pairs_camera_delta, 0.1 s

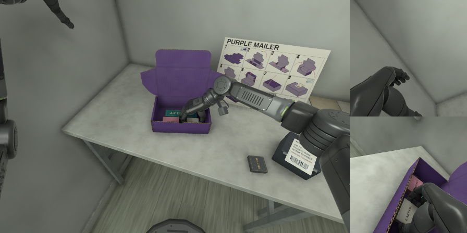R 76 28 677, 0 67 74, -100 -4 4, 49, tips 15 12 124, 20 76 125, 4 76 125, -13 76 122, -28 73 109. L -299 -316 435, 9 4 99, -11 99 -3, 84, tips 15 3 125, 21 -96 125, 4 -96 125, -13 -96 122, -27 -95 107. Base. Head 3 44. Camera 544, 0 -67 -75

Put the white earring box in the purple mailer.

R: position x=+0 y=+0 z=+0 grip=+4 thumb thumb_x=+0 thumb_y=-2 thumb_z=+0 index index_x=+0 index_y=+2 index_z=+0 middle middle_x=+0 middle_y=+2 middle_z=+0 ring ring_x=+0 ring_y=+2 ring_z=+0 little little_x=+0 little_y=+3 little_z=+0 | L: position x=+0 y=+0 z=+0 rotation rx=+0.0 ry=-0.1 rz=+0.1 grip=+1 thumb thumb_x=+0 thumb_y=+1 thumb_z=+0 index index_x=+0 index_y=+0 index_z=+0 middle middle_x=+0 middle_y=+0 middle_z=+0 ring ring_x=+0 ring_y=+0 ring_z=+0 little little_x=+0 little_y=-2 little_z=+0 | base forward=+0 left=+0 turn_left=+0.0
